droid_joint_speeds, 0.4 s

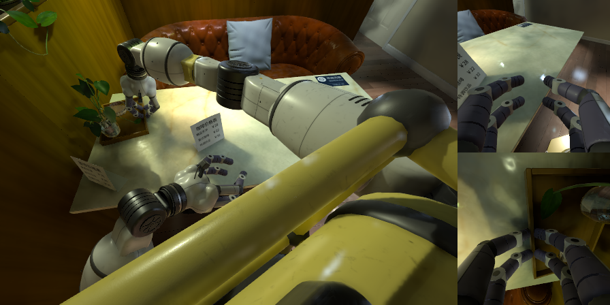R joints 81 -2 -77 30 78 -71 -47, 1022 -30 33, 22 20 -95, 20 95 25, 3, tips 29 -18 233, 29 11 234, -29 13 234, -29 -14 234. L joints 18 9 -51 131 37 -74 81, 402 -218 97, 15 -85 -50, -98 -18 0, 45, tips 29 36 235, 29 -36 234, -29 -36 234, -29 36 234. Torso joints 582. Camera 133 -39 687, 50 -30 -81, -52 -85 0

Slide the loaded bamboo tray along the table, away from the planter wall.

[-0.05, 0.39, -0.14, 0.93, -0.27, -0.09, 1.29, 1.00, 0.000, 0.000, 0.000, 0.000, 0.000, 0.000, 0.000, 0.000, 0.000, 0.000, -0.006, 0.005, 0.01, 0.00, 0.00, -0.01, 0.00, 0.00, 0.00, 0.77, 0.000, 0.000, 0.000, 0.000, 0.000, 0.000, 0.000, 0.000, 0.000, 0.000, 0.000, 0.000, -0.001]
